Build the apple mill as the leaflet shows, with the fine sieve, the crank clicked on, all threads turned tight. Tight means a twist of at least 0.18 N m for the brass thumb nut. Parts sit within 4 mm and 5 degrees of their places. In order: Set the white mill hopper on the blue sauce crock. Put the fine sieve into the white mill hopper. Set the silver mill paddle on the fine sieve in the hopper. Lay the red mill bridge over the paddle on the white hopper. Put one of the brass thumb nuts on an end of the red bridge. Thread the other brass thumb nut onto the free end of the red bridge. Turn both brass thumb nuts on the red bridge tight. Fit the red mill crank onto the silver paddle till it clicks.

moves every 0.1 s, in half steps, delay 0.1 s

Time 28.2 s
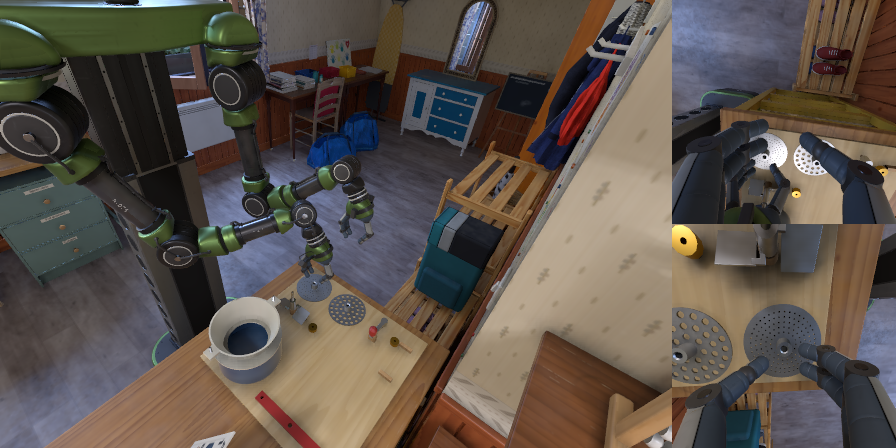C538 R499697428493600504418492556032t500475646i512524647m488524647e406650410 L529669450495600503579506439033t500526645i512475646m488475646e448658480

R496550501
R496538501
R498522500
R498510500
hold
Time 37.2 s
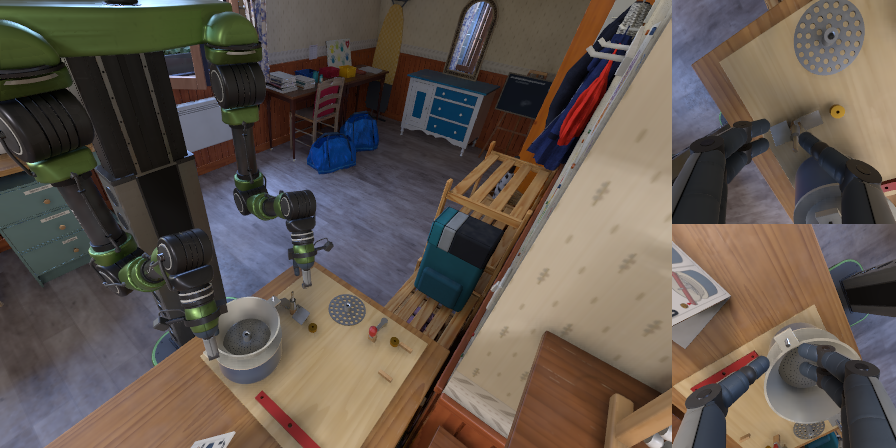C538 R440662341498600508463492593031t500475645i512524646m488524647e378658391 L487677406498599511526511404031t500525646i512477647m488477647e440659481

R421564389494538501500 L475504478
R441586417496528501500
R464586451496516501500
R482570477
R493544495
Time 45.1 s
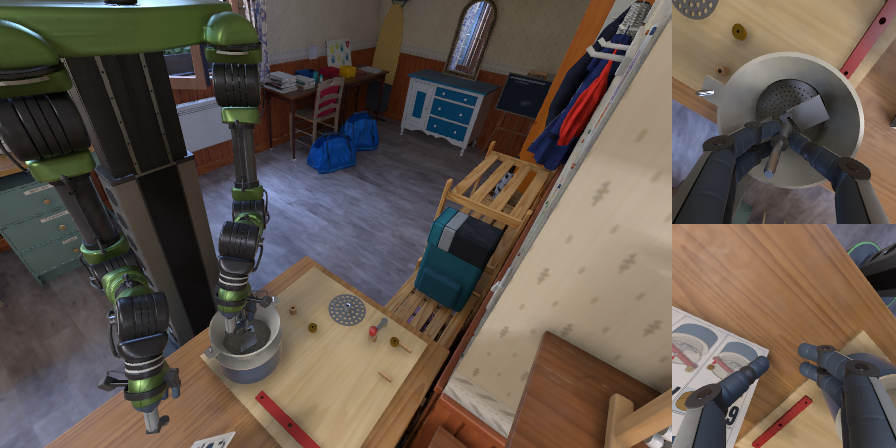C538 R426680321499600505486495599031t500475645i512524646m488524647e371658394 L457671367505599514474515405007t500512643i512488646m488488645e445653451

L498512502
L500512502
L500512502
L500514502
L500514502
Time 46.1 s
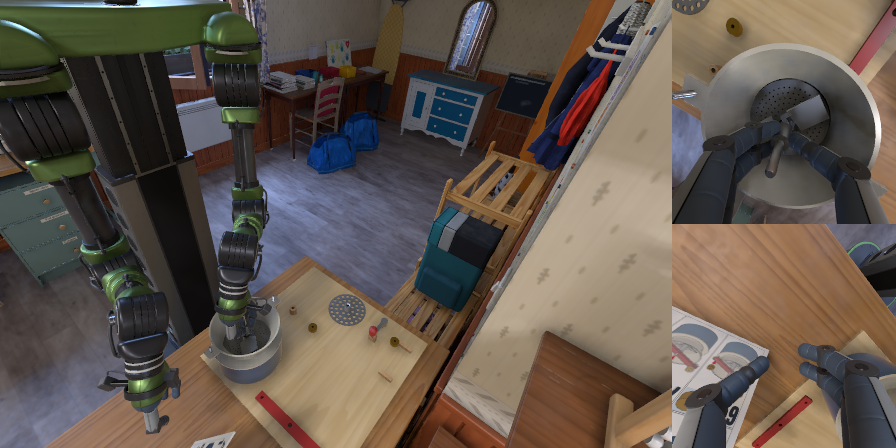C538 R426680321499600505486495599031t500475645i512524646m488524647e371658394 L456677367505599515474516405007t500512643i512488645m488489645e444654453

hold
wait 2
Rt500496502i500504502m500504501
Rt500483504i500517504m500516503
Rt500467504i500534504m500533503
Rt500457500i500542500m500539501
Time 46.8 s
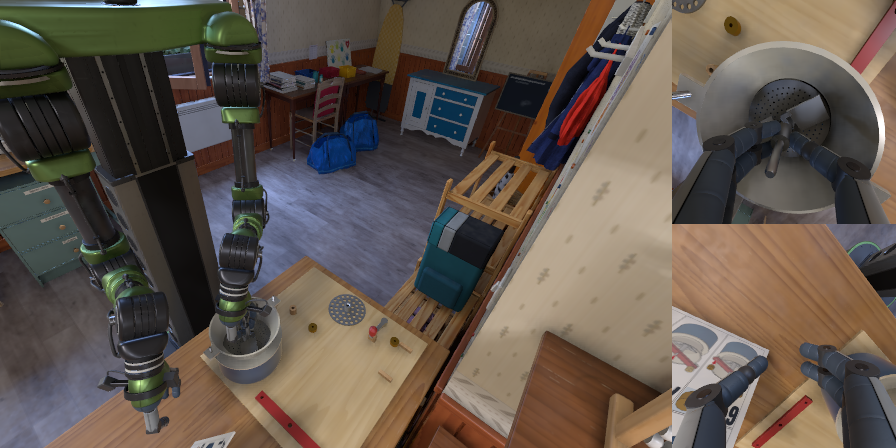C538 R426680321499600505486495599048t500467648i512532649m488532649e371658394 L456678367505599515474516405007t500512643i512488645m488489645e444654454

Rt500464496i500536496m500537496
Rm500523496
Ri500510497
hold
Rt500499500i500500499m500500499 Lt500482491
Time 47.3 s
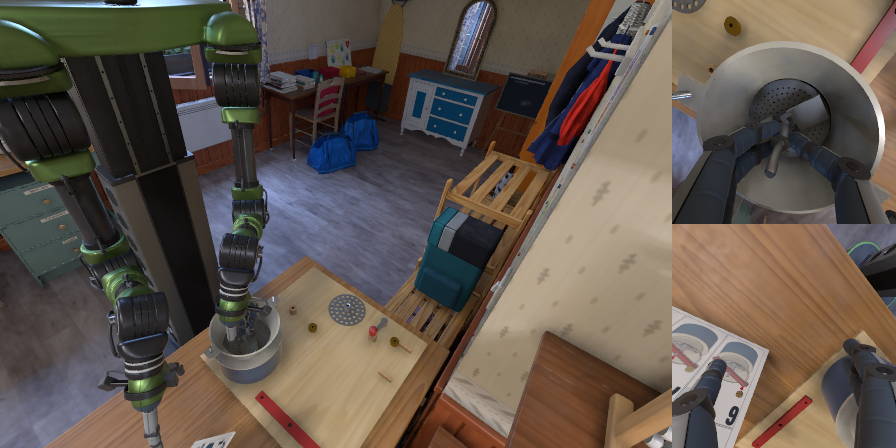C538 R426680321499600505486495599126t500425645i512574647m488574647e371658394 L456678367505599515474516405007t500512643i512488645m488489645e444654454

Rt500509500i500490500m500491500 Lt500491497i500509496m500508497
Rt500512500i500488500m500488500 Lt500501500i500500501m500500501
Rt500511500i500488500m500489500 Lt500502500i500498500m500498500
Rt500510500i500489500m500489500 L500500502500502500500t500503500i500497500m500497500
Rt500511500i500489500m500489500 L500488502t500503499i500497499m500496499
Rt500511500i500488500m500489500 L500470502500500500500t500508501i500491500m500491500
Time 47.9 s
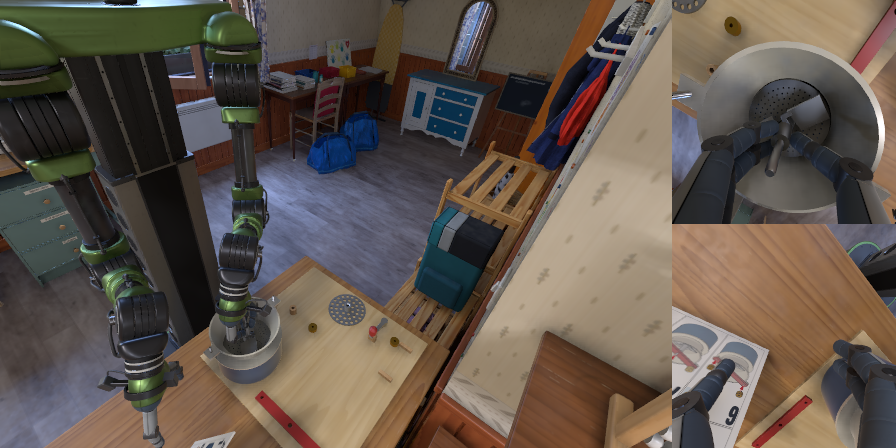C538 R426680321499600505486495599102t500439646i512558647m488559647e371658394 L456678367505599515473516405013t500516644i512485646m488486646e444654453

R513492504500504500500t500511500i500489500m500489500 L510448504500498502500t500509501i500491500m500491500
R532484503500512500500t500511499i500488496m500489498 L525436506500496502500t500507502i500493501m500493501
R566468505498522500500t500511494i500488491m500489493 L555444509498492502500m500496501
R603452505498534500500t500511490i500487486m500488488 L587462511498486500500
R633438506496544497500t500513485i500489487m500488486 L617486516498482500500
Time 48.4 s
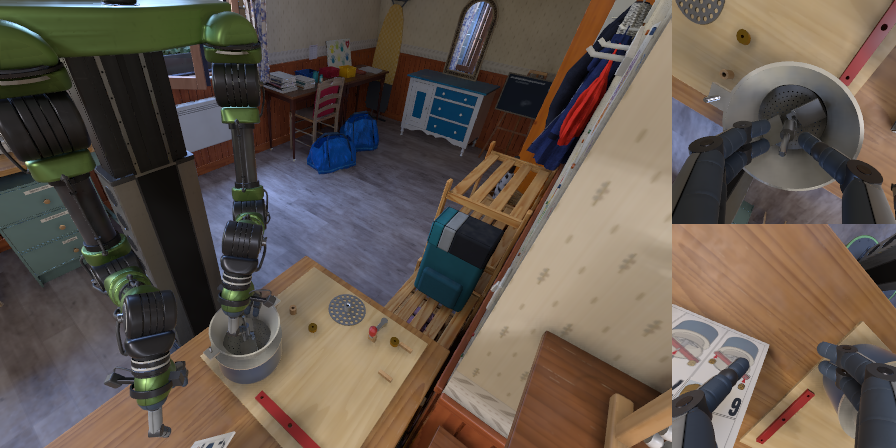C538 R433677321499600505494495600066t500457643i512539641m488541643e378658389 L462668367504599514476515404031t500525645i512477646m488477646e447652449

R651428507495552495500t500512489i500490492m500489490 L637504517498480502500
R658426511490558488500t500511492i500497496m500490494 L647518519496480501500t500501500
R660426511485562479500t500503497i500498499m500497498 L653524520496480499500
R654458512486564477500t500503499i500496500m500496499 L654526522496482499500
R647502509491562480500t500503499i500498499m500498499 L657528520496482499500
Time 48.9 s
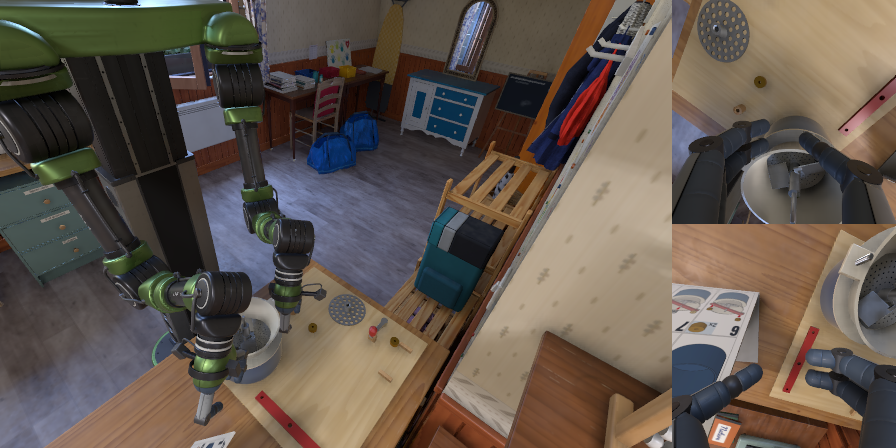C538 R466663322508600497534500594040t500471630i512529631m488527631e405649378 L492670370501599513490513401032t500525645i512476646m488476646e458650449

R623564506501552494500t500509496i500494498m500494498 L657530520496484499500
R593614503509538508500t500503499i500498499m500498499 L659528519496484499500
R559642502513524516500t500508497i500493498m500494498 L657530518494486499500
R530644501513514518500t500497502i500501501m500502501 L657530520494488499500
R512622502510506512500 L655534520494490497500
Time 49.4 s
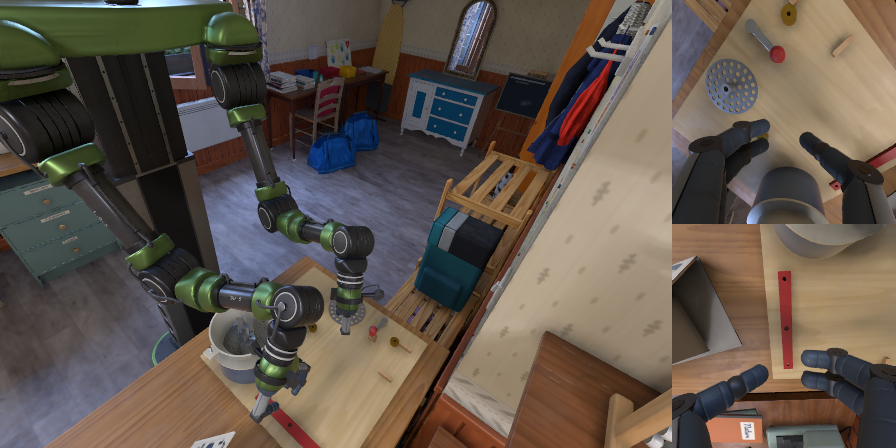C538 R488680323505600497561500579027t500478627i512523629m488522629e420639374 L526677374499599510502510401032t500526645i512476646m488476646e472645447

R502592502 L651540519496490497500
R498558502502500500500 L635552517496492497500
R498528502500500500500 L611562515
L577564511498496498500
L544556505498498498500
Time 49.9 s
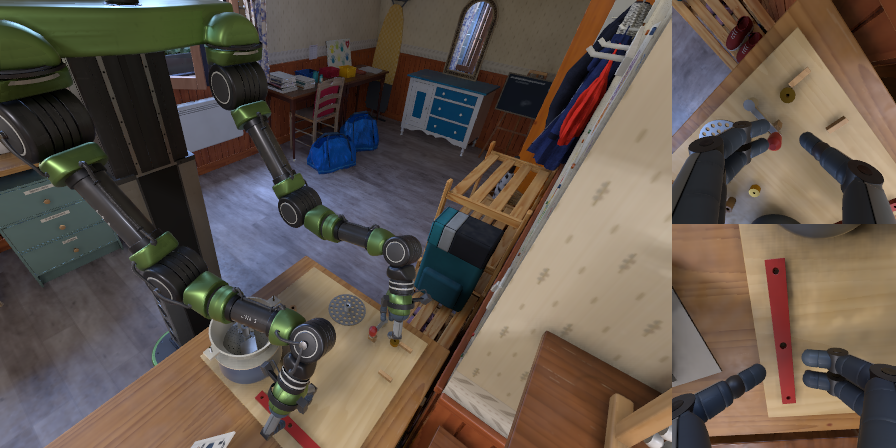C538 R489696323500600500563500578034t500474629i512525630m488525630e421638373 L555687377498600508507508401032t500526645i512476646m488476646e488635444

L518540503
hold
hold
hold
hold
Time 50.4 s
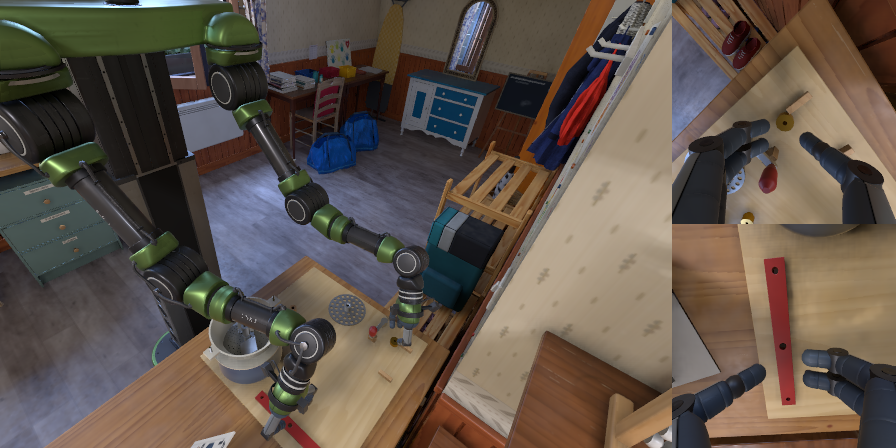C538 R489696323500600500563500578034t500474629i512525630m488525630e421638373 L559694378499600507508507401032t500526645i512476646m488476646e489634444

R498498500
hold
L496498499
R496498499
L496498499
R496498499 L496498499
hold
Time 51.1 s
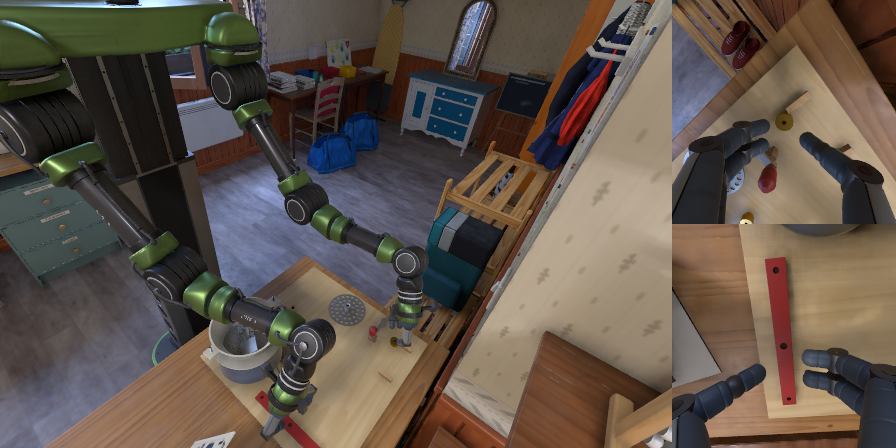C538 R489696323500600500563500578034t500474629i512525630m488525630e421638373 L559694377499600507508507401032t500526645i512476646m488476646e489634444

R498498500
hold
R498502500
R498520502
R498540502
R497554504
R498560502
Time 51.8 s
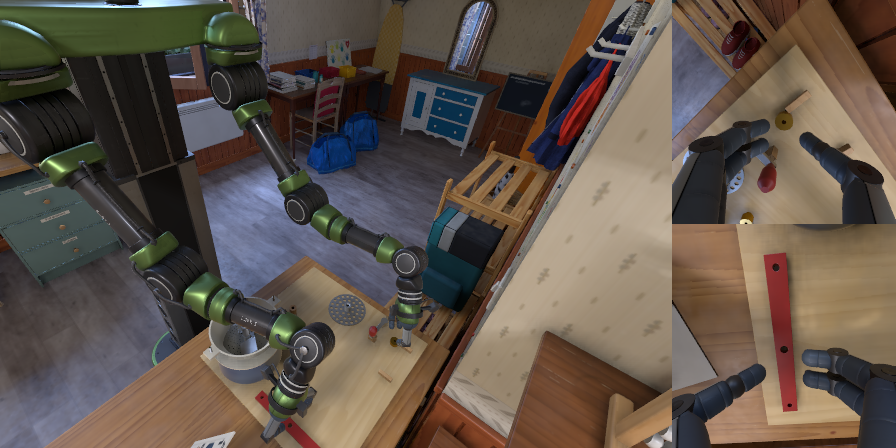C538 R489702323500600500563500578034t500474629i512525630m488525630e422637373 L559694377499600507508507401032t500526645i512476646m488476646e489634444

R498554502
R496542501
R496524501
hold
hold
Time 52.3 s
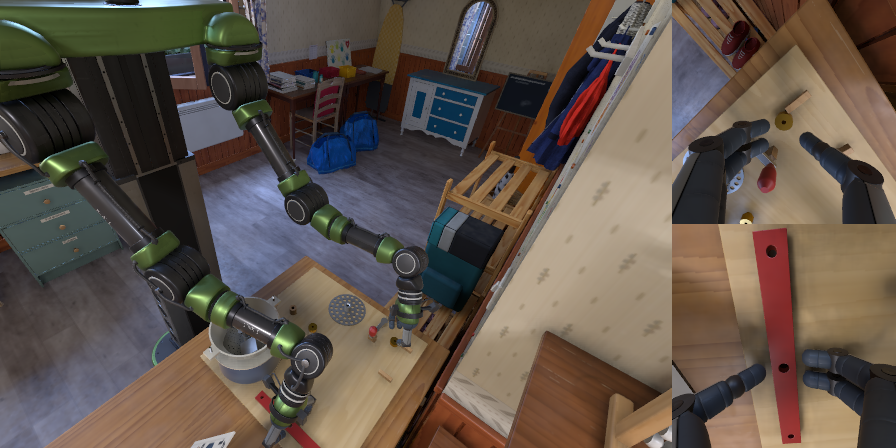C538 R489710323500600500563500578034t500474629i512525630m488525630e423636373 L559694377499600507508507401032t500526645i512476646m488476646e489634444

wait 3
Rt500505500i500495500m500495500
hold
hold
Rt500505500i500495500m500495500
Rt500504500i500495500m500495500
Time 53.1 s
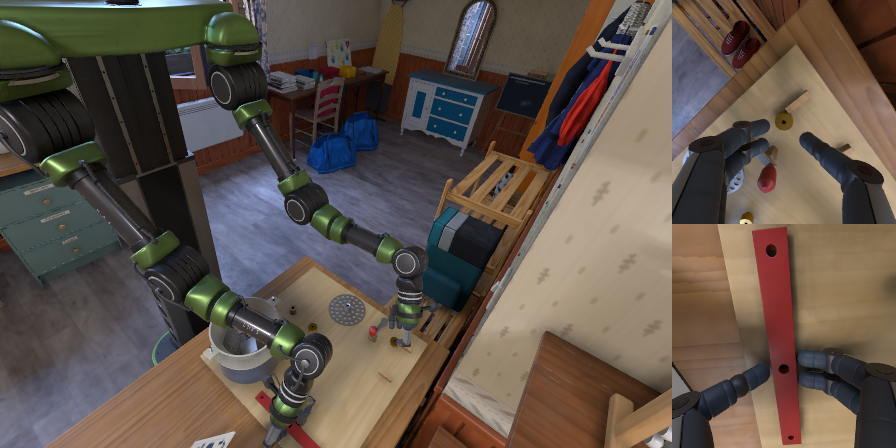C538 R489710323500600500563500578025t500479629i512521630m488521630e423636373 L559694377499600507508507401032t500526645i512476646m488476646e489634444

Rt500504500
Rt500501500i500501500m500501500
Rt500506496i500496498m500496498
Rt500512492i500491495m500491495
R498496502t500516489i500487493m500487493
R498478502t500512493i500489495m500489495
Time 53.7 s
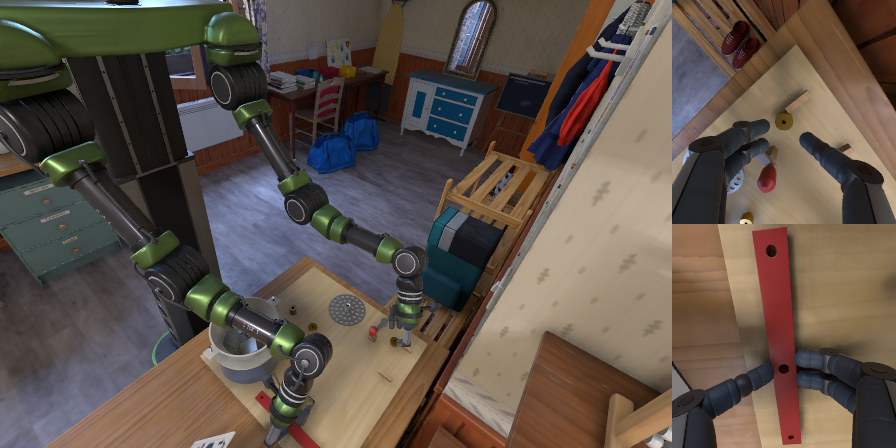C538 R489710323500600500563500578015t500485626i512517629m488517629e423636373 L559694377499600507508507401032t500526645i512476646m488476646e489634444

R498454502t500511494
R498414502t500512493i500489495m500489495
R495384503500496500500t500513493
R492362509499492496500t500514492i500489495m500489495
R487356514495488493500
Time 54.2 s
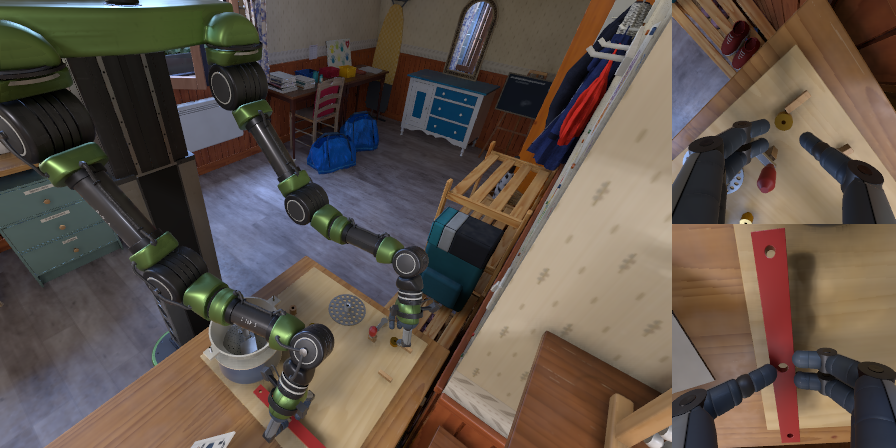C538 R489695323501600500562500579014t500485627i512516630m488516630e420639374 L559694377499600507508507401032t500526645i512476646m488476646e489634444

R480356521493482491500
R477358531491474490500
R466368545493460493500
R458382558494446497500
R448416568497434504500
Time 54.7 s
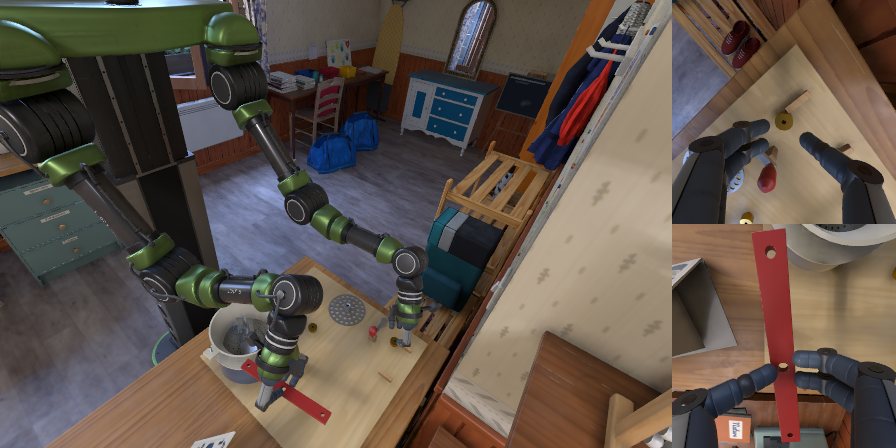C538 R485666329508600496546500589014t500485627i512516630m488516630e414644379 L559694377499600507508507401032t500526645i512476646m488476646e489634444

R443450574499426508500
R442484577502424512500
R442504577504422515500
R442514577502422512500
R443518576503422509500
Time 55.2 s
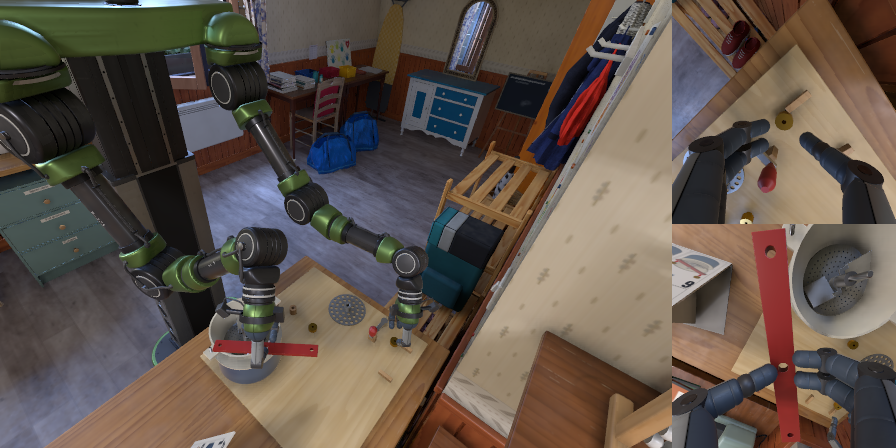C538 R473658345502600499493501600014t500485627i512516630m488516630e401652387 L559694377499600507508507401032t500526645i512476646m488476646e489634444

R443520576501422504500
R443520576502422502500
R445518574500424500500
R450516569500428500500
R460512554500442498500
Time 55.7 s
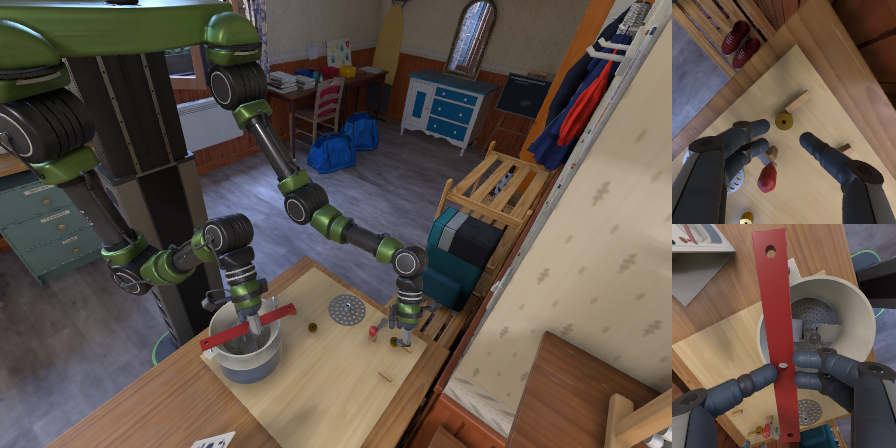C538 R461663361500600499440500580014t500485627i512516630m488516630e381658395 L559694377499600507508507401032t500526645i512476646m488476646e489634444

R471508540502458500500
R482504521502476500500
R490502511
hold
hold
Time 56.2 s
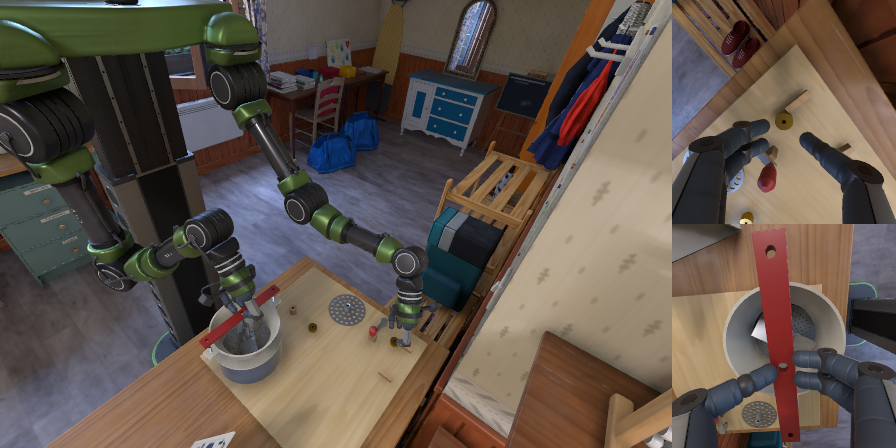C538 R457664367500600500422500563014t500485627i512516630m488516630e375658396 L559694377499600507508507401032t500526645i512476646m488476646e489634444

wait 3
R498500502
hold
hold
R498502502496500497500
R498506502493500493500
R497510504490500488500
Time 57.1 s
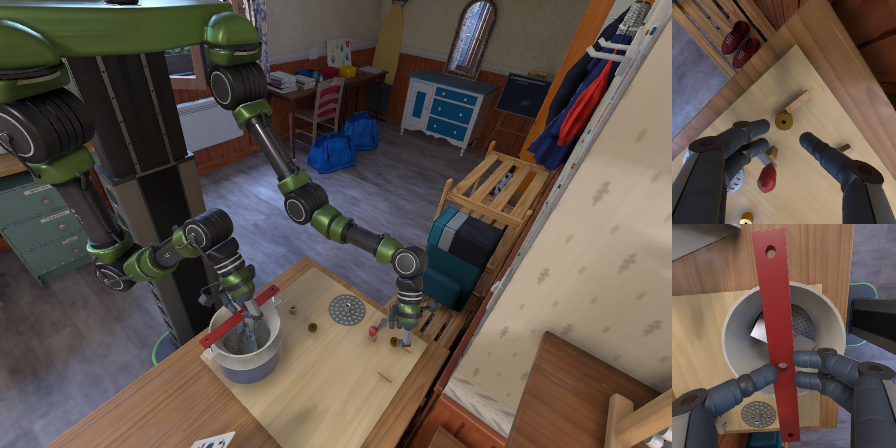C538 R457665367501600498422502563014t500485627i512516630m488516630e373658397 L559694377499600507508507401032t500526645i512476646m488476646e489634444

R495512503492500488500
R497512504
R498514502
R500514500
R498512500498500500500
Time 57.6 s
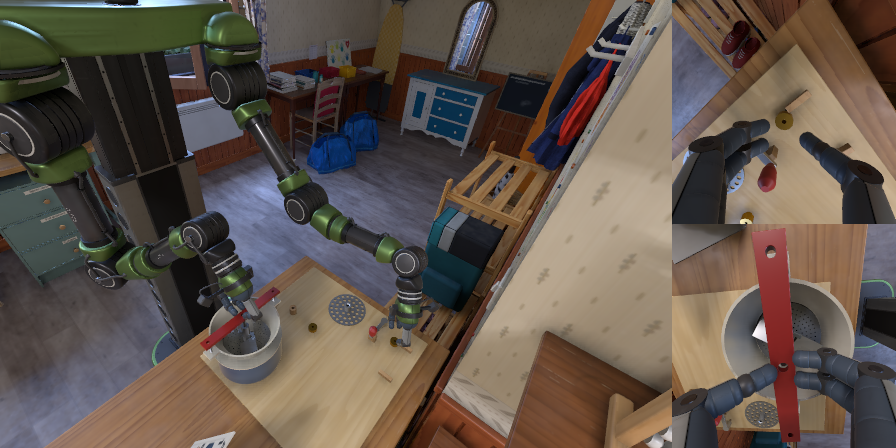C538 R457668368506600495423508563014t500485627i512516630m488516630e368659398 L559694377499600507508507401032t500526645i512476646m488476646e489634444

R498508498498498500500
R500506500498500500500t500514491
R500504502500504500500
R499502504
R497502504
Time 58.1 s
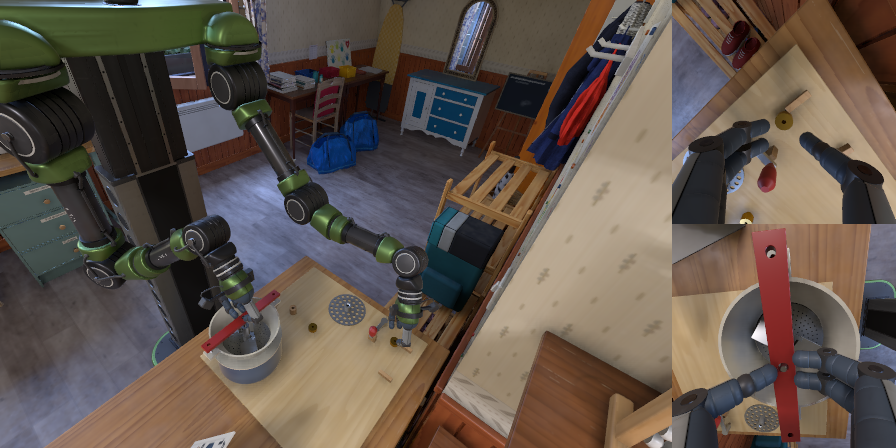C538 R457669368506600494423508564014t500485627i512517630m488517630e367659398 L559694377499600507508507401032t500526645i512476646m488476646e489634444

R495502503500500500500
R494502501500496500500
R496502499
R499502496
R502502498
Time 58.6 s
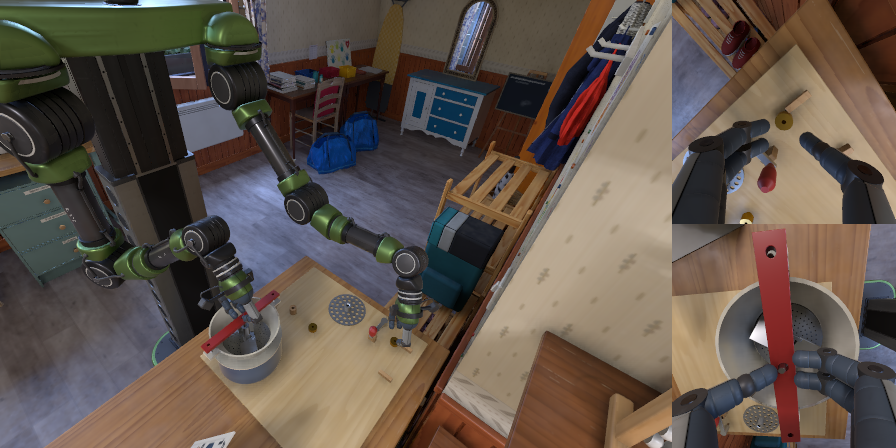C538 R456670368506600494422508562014t500485627i512517630m488517630e366659399 L559694377499600507508507401032t500526645i512476646m488476646e489634444

R502502502500504500500
R499504504
R498508502500502498500
R496512501
R496514501500498500500
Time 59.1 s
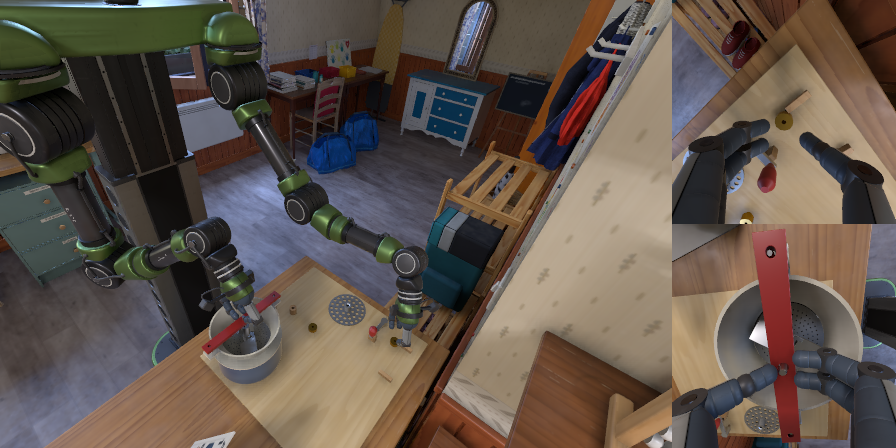C538 R457672368506600495423508563014t500485627i512517630m488517630e365659399 L559694377499600507508507401032t500526645i512476646m488476646e489634444

R498514502
R498514500
R498510500
R498506500
R498502502
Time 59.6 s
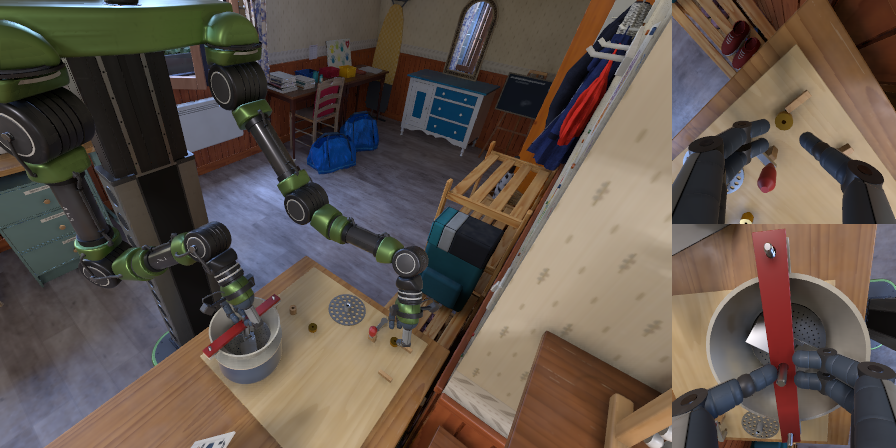C538 R457674368506600495423508563014t500485627i512517630m488517630e364659399 L559694377499600507508507401032t500526645i512476646m488476646e489634444

hold
hold
Rt500508495i500493497m500493497 L500514502500504500500
Rt500501500i500499500m500499500 L500530502500506500500
Rt500499500i500501500m500501500 L499544504498506500500
Rt500497500i500503500m500503500 L499548504498504500500
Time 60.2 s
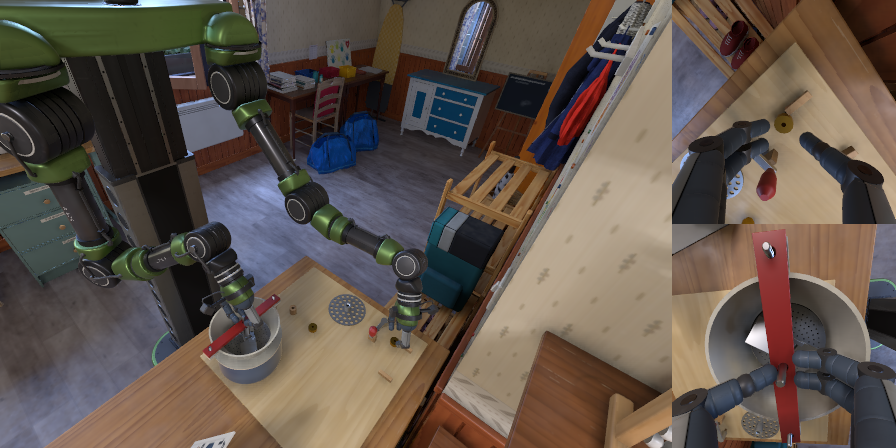C538 R457674368506600495423508563014t500485628i512516630m488516630e364659399 L559698377499600507506507400032t500526645i512476646m488476646e490633444

Rt500496500i500505500m500505500 L498544502
Rt500492500i500508500m500508500 L498534502500502500500
Rt500492501 L498520502
hold
Rt500496502
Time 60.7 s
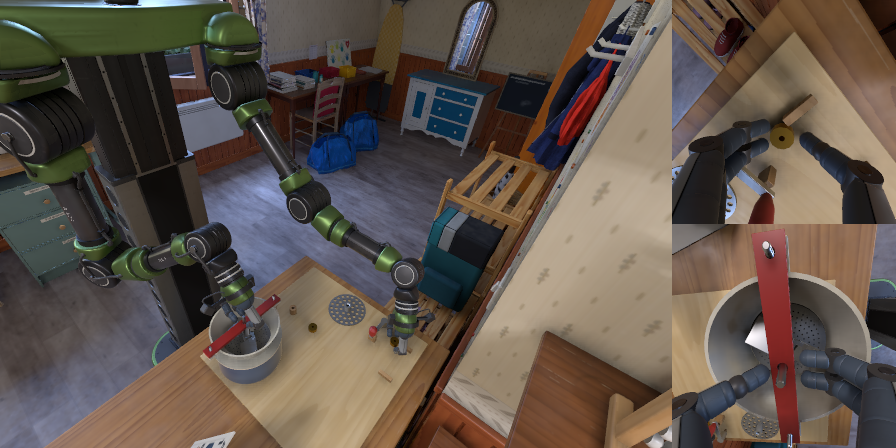C538 R457675368506600495423508563031t500476628i512524630m488524630e364659399 L559705378499600507504507400032t500526645i512476646m488476646e491632443

R498496500
R498480502
R498462500
R497444495500502500500
R496434487502504502500
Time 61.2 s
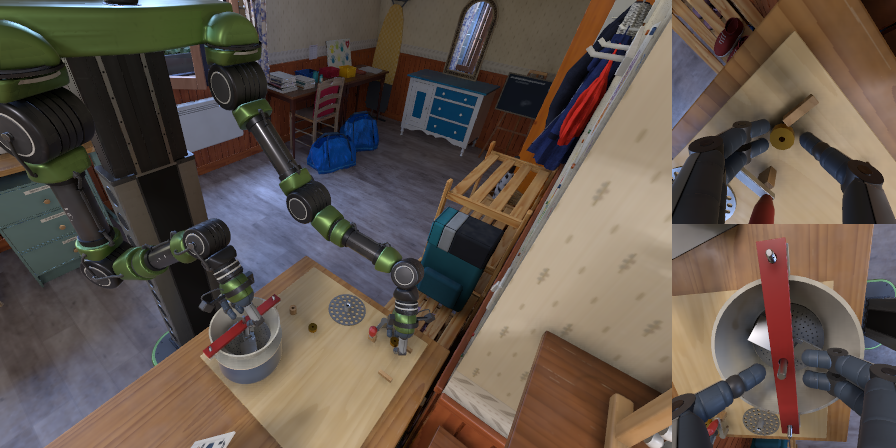C538 R456670367506600494423508563034t500474630i512525630m488525630e367659398 L559705378499600507504507400032t500526645i512476646m488476646e491632443

R491422468505510505500
R486414449509516510500
R484412437512520510500
R483416434512520512500
R485432445511516510500
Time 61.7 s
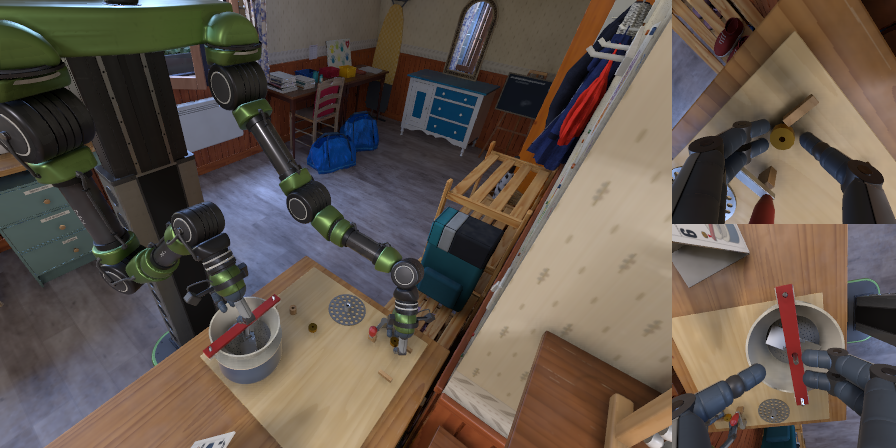C538 R454652357500600501430500571034t500474630i512525630m488525630e384657392 L559706378499600507504507400032t500526645i512476646m488476646e491632443

R488452462507512507500
R491472478
hold
hold
hold
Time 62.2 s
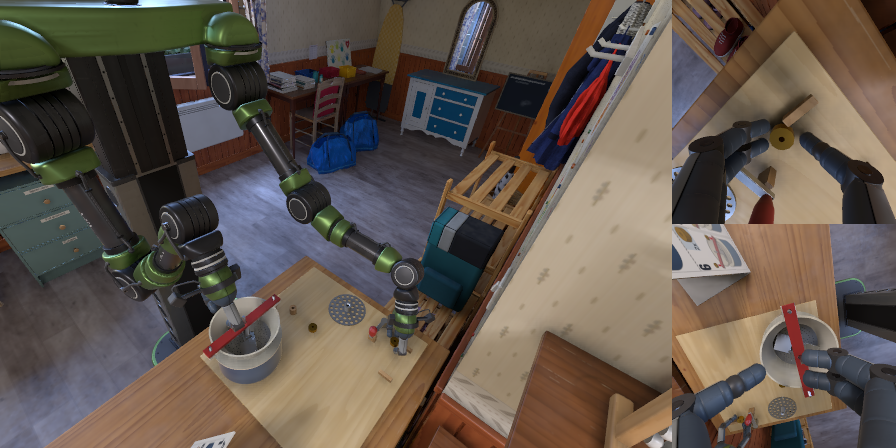C538 R453646352497600504434495575034t500474630i512525630m488525630e392655387 L559705378499600507504507400032t500526645i512476646m488476646e491632443

hold
Lt500495500i500505500m500505500
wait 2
Lt500495500i500504500m500504500
Lt500497499i500502499m500502499
Lt500489496i500509497m500509497
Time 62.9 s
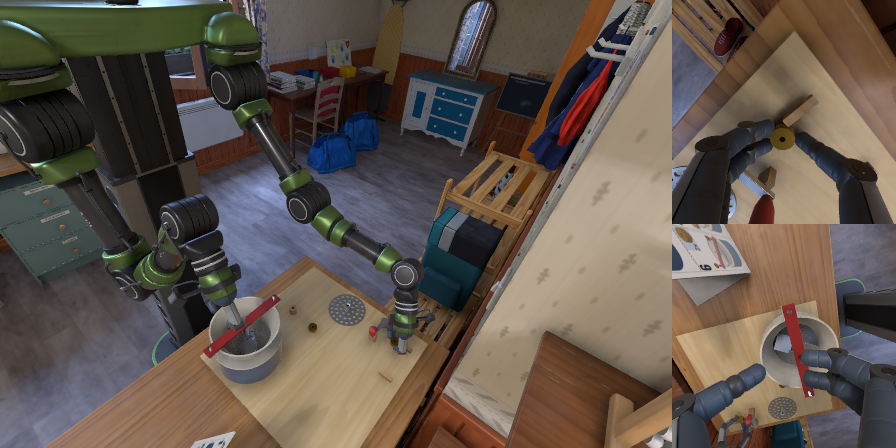C538 R453646352497600504434495575034t500474630i512525630m488525630e392655387 L559705378499600507504507400022t500520645i512481647m488481647e491632443

Lt500480491i500516494m500516494
L498494500t500476488i500519492m500519492
L498474502
L494446501t500478490i500519492m500519492
L483406503
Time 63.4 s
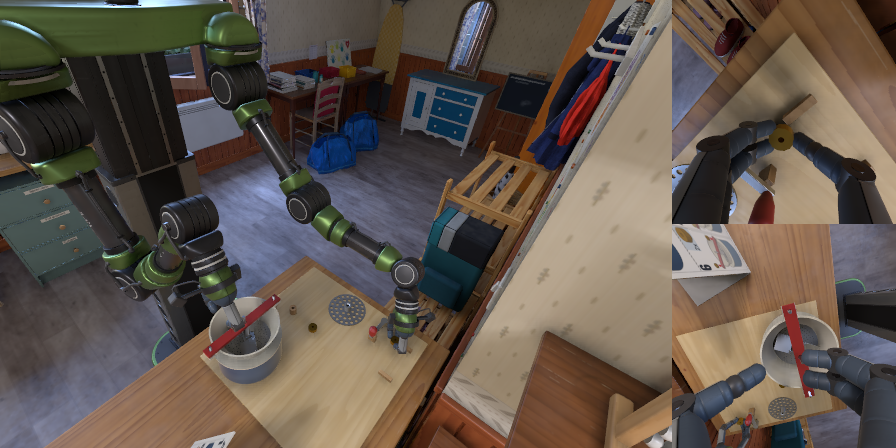C538 R453646352497600504434495575034t500474630i512525630m488525630e392655387 L559702378499600507504507400016t500516643i512483646m488483646e490633444

L467372503
L436358505500502500500t500479491
L403364510500504500500
L370390513502508500500
L347416515502510500500
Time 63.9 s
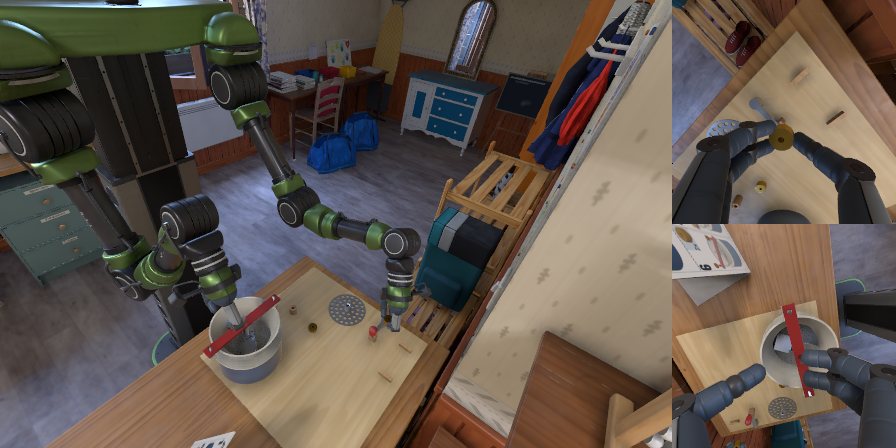C538 R453646352497600504434495575034t500474630i512525630m488525630e392655387 L545676379500600506502506400016t500516644i512483646m488483646e480641447

L333442516502512500500
L325456517502514502500
L323464517502516502500
L323466517502518502500
L323468517502520502500
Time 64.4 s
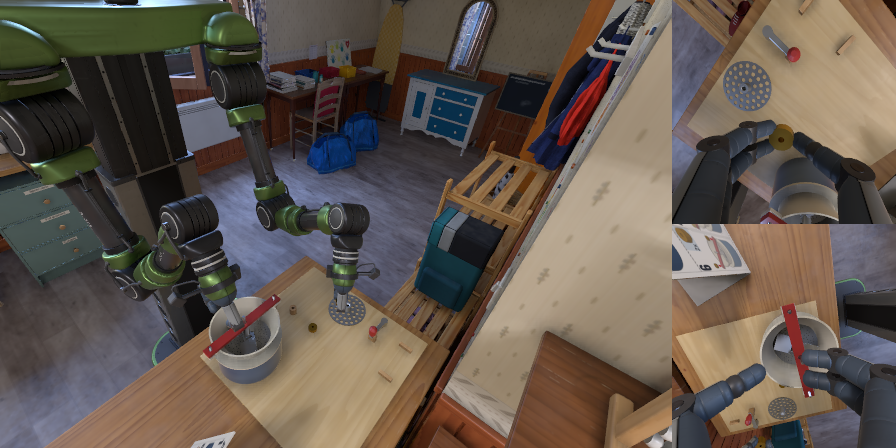C538 R453646352497600504434495575034t500474630i512525630m488525630e392655387 L509666382501600506492507401016t500516644i512483646m488483646e462651454

L325470517500522502500
L335476515500524502500
L354486514502524502500
L389502510502518502500
L426514508502512502500
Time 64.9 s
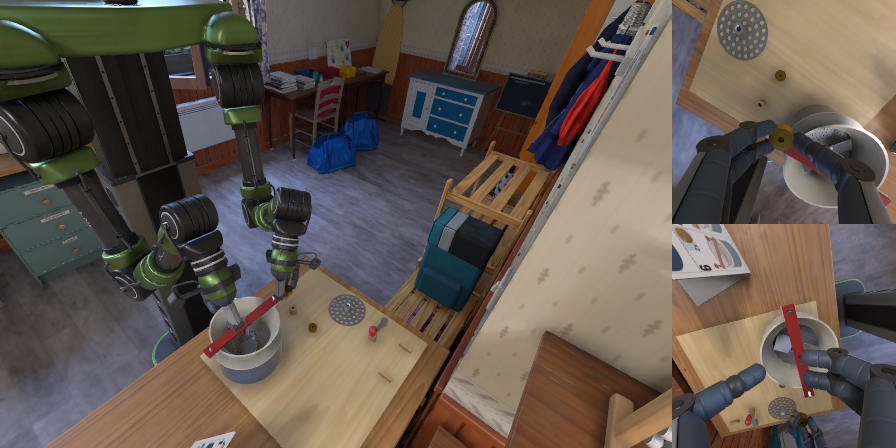C538 R453646352497600504434495575034t500474630i512525630m488525630e392655387 L477661385502600507476507403016t500516644i512483646m488483646e449656461

L461516504
L483508503500504502500
hold
hold
hold
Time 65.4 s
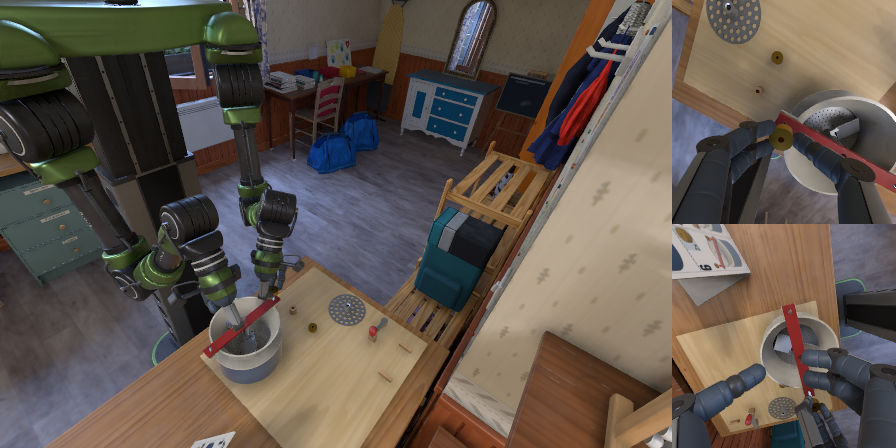C538 R453646352497600504434495575034t500474630i512525630m488525630e392655387 L472663386501600507473507404016t500516644i512483646m488483646e447656463

hold
hold
L500500502
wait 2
L500500502500500498500
L500502500499500496500
L498506500
L496510499499500496500
L498510500t500480491i500520491m500520491
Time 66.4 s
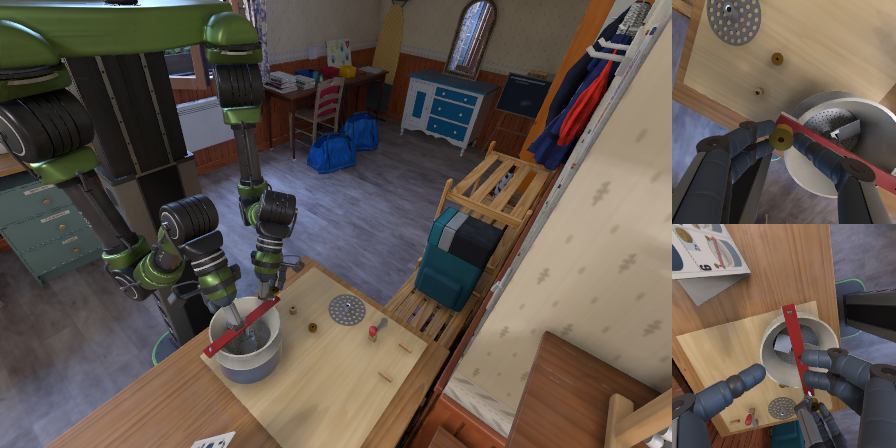C538 R453646352497600504434495575034t500474630i512525630m488525630e392655387 L472664385503600506473507404016t500516644i512483646m488483646e447656464

L500508500
L502506500
L502504502
L501502504
L497502506
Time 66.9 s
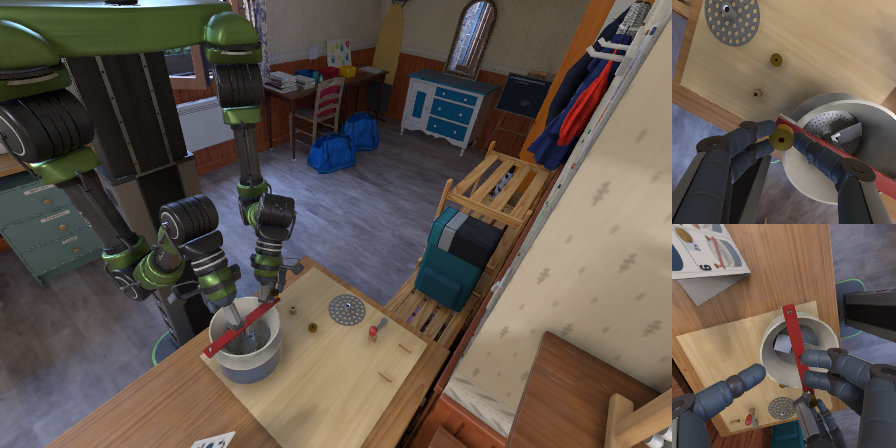C538 R453646352497600504434495575034t500474630i512525630m488525630e392655387 L472666385504600506474507404016t500517644i512483645m488484645e446657465

L497504504
L498506502
L498510500
L498512502
L498498502
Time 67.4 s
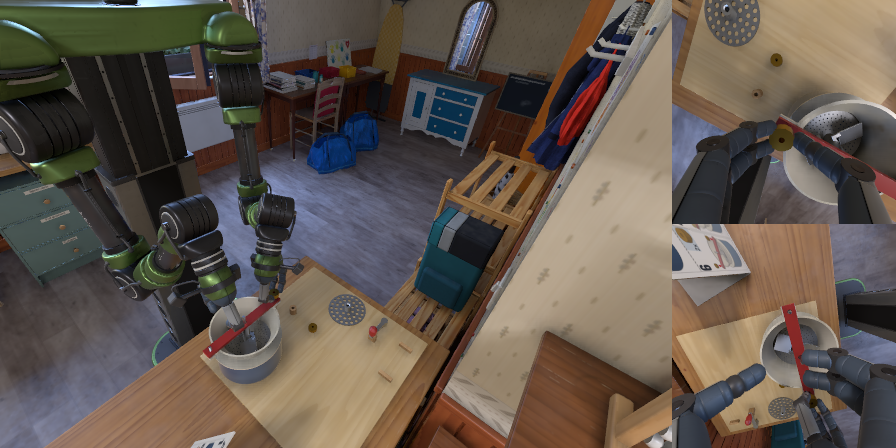C538 R453646352497600504434495575034t500474630i512525630m488525630e392655387 L472666385504600506474507404016t500517644i512483645m488484645e446657465

hold
Li500519492m500518493
hold
hold
hold
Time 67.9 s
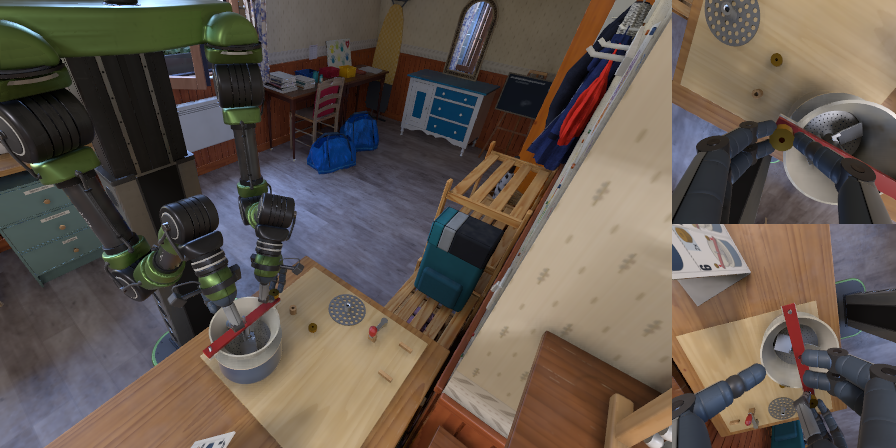C538 R453646352497600504434495575034t500474630i512525630m488525630e392655387 L472666385504600506473507404016t500517644i512484645m488484645e446657465

L498498502
L498494502
hold
L496494501
L496498499
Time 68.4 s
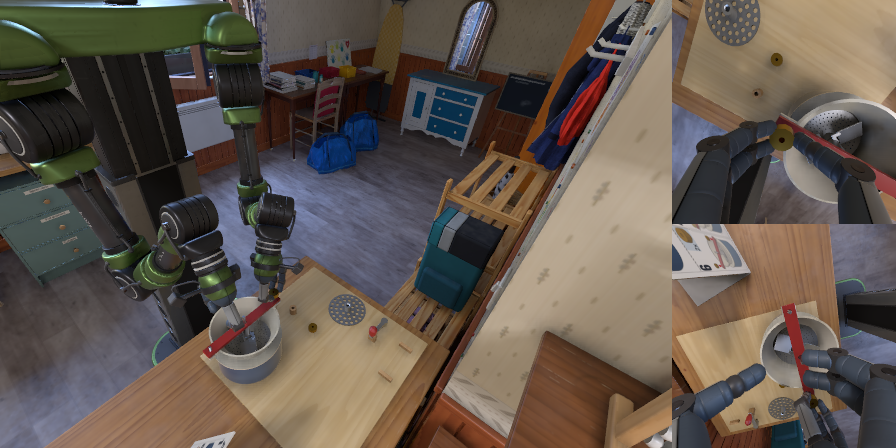C538 R453646352497600504434495575034t500474630i512525630m488525630e392655387 L472666385504600506473507404016t500517644i512484645m488484645e446657465

L500502500
hold
L504502503
L499502504
L497502506
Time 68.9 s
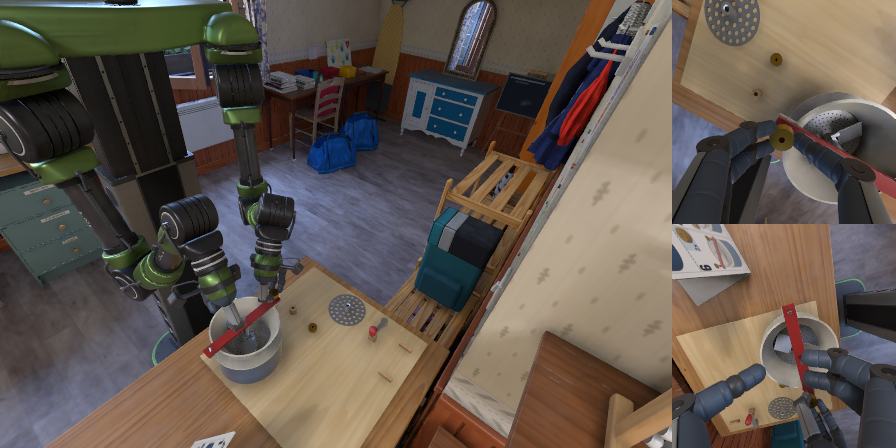C538 R453646352497600504434495575034t500474630i512525630m488525630e392655387 L472666385504600506474507404016t500517644i512484645m488484645e446657465

L495502503
L496502501
L496502497
L500502498
L502504500
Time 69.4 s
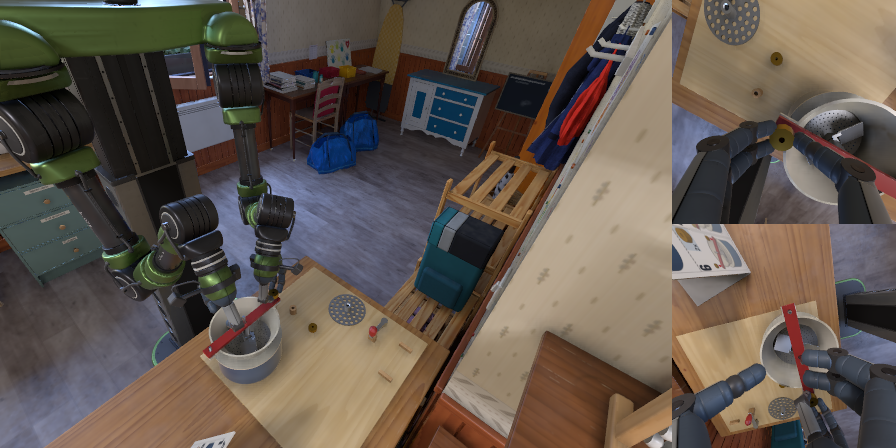C538 R453646352497600504434495575034t500474630i512525630m488525630e392655387 L472667385504600506474507404016t500517644i512484645m488484645e446657465

L502508502
L500508502
L498506502
hold
hold
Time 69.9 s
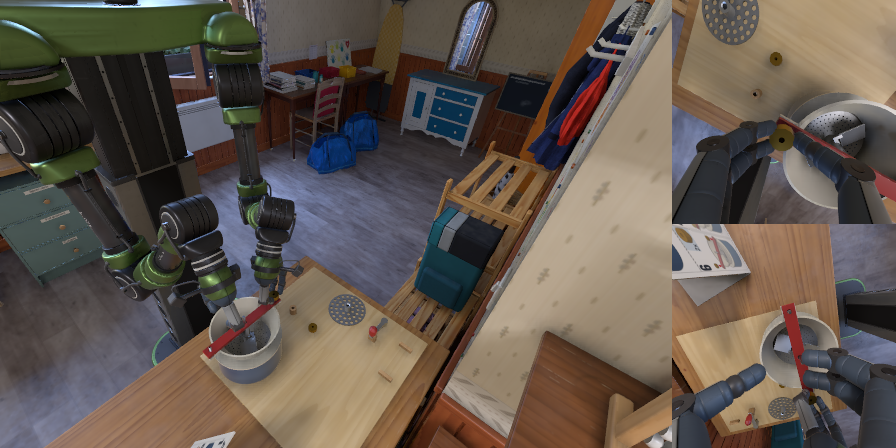C538 R453646352497600504434495575034t500474630i512525630m488525630e392655387 L472668385504600506474507404016t500517644i512484645m488484645e446657466

hold
Ri500500501m500500501
Rt500495505i500505505m500505505
Rt500480514i500519514m500519514
Rt500463517i500536517m500536517
Rt500458511i500541511m500541511
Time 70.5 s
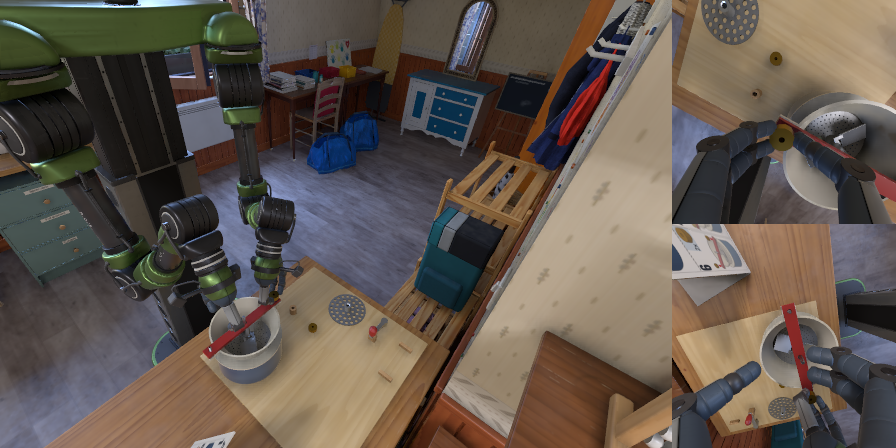C538 R453646352497600504434495575069t500456642i512542643m488542643e392655387 L472668385504600506474507404016t500517644i512484645m488484645e446657466

Ri500527504m500527504
Rt500484499i500516499m500516499
Ri500507499m500507499
hold
Rt500503500i500497500m500497500 Lt500484494i500516494m500515494
